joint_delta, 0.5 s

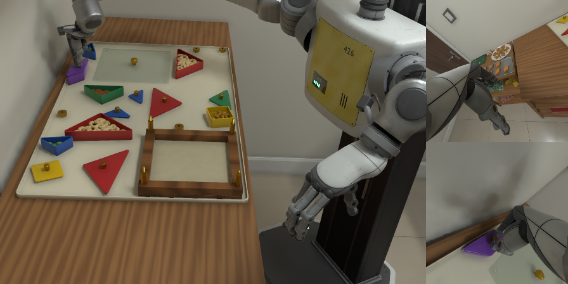R joints 71 77 -77 65 -118 82 -87, 649 -636 58, 0 -2 -100, 8 -100 2, 1, tips 17 39 134, 17 63 135, 7 49 67, -11 47 60. L joints 50 121 -44 141 84 -49 53, 472 422 234, 0 0 -100, -100 0 0, 104, tips 9 10 133, 25 -112 135, 6 -113 135, -11 -113 131. Torso joints 627. Base. Camera 943 894 810, -39 -72 -57, -90 43 6

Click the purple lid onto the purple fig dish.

R483483497481497480506499t500514495i502486495m500500500r500499500 L499490505497498489502500 B500500500
